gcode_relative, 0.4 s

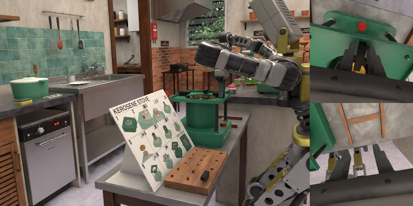R 356 -212 1042, 0 0 -100, 2 -100 0, 45. L 313 68 983, 0 0 -100, -2 100 0, 25. Base. Camera 35 1324 1207, 44 -87 -20, -90 -44 -4

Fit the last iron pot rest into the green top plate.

T2 G91 G1 X-2.1 Y13.7 Z37.2 A0.0 B0.0 C3.5 S25.1
